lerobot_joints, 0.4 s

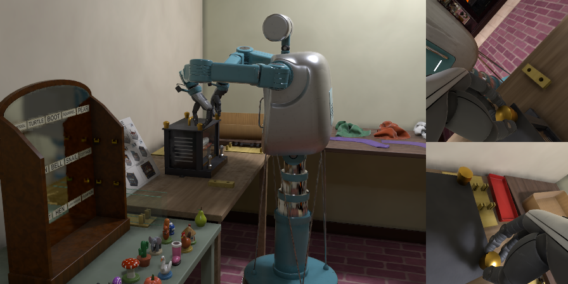R joints 109 30 -106 121 79 -96 144, 413 -139 250, -11 17 -98, 58 -79 -21, 16, tips 11 30 124, 26 60 125, 2 62 124. L joints 102 29 -101 96 117 -92 -119, 412 137 248, 21 -3 -98, 98 -6 21, 16, tips 21 -31 124, 23 -67 126, 5 -57 124. Torso joints 327. Base. Camera -250 2172 644, 28 -94 -22, -96 -28 0
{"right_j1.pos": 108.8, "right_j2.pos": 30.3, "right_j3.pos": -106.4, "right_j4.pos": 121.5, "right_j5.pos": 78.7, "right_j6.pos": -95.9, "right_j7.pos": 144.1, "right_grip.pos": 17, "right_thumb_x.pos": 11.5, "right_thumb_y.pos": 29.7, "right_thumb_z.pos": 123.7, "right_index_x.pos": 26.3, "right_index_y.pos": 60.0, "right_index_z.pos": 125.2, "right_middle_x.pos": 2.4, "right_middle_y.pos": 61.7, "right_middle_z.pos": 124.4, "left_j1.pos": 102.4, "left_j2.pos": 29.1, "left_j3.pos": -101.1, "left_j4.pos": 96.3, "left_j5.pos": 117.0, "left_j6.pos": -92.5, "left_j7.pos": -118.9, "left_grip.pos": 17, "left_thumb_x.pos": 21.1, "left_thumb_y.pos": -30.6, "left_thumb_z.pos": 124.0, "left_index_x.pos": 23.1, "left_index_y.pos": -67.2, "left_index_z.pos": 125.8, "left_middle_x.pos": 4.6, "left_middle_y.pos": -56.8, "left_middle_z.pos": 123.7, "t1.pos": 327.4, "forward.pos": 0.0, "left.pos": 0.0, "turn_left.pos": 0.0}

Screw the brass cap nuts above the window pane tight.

{"right_j1.pos": 108.7, "right_j2.pos": 30.4, "right_j3.pos": -106.5, "right_j4.pos": 121.6, "right_j5.pos": 79.1, "right_j6.pos": -96.3, "right_j7.pos": 144.6, "right_grip.pos": 4, "right_thumb_x.pos": 14.9, "right_thumb_y.pos": 38.8, "right_thumb_z.pos": 121.5, "right_index_x.pos": 23.8, "right_index_y.pos": 56.2, "right_index_z.pos": 124.2, "right_middle_x.pos": 4.6, "right_middle_y.pos": 58.0, "right_middle_z.pos": 123.0, "left_j1.pos": 102.6, "left_j2.pos": 29.8, "left_j3.pos": -101.4, "left_j4.pos": 96.9, "left_j5.pos": 116.4, "left_j6.pos": -93.1, "left_j7.pos": -119.3, "left_grip.pos": 1, "left_thumb_x.pos": 20.7, "left_thumb_y.pos": -39.9, "left_thumb_z.pos": 121.0, "left_index_x.pos": 23.4, "left_index_y.pos": -61.9, "left_index_z.pos": 124.3, "left_middle_x.pos": 4.6, "left_middle_y.pos": -53.9, "left_middle_z.pos": 122.1, "t1.pos": 327.4, "forward.pos": 0.0, "left.pos": 0.1, "turn_left.pos": 0.0}
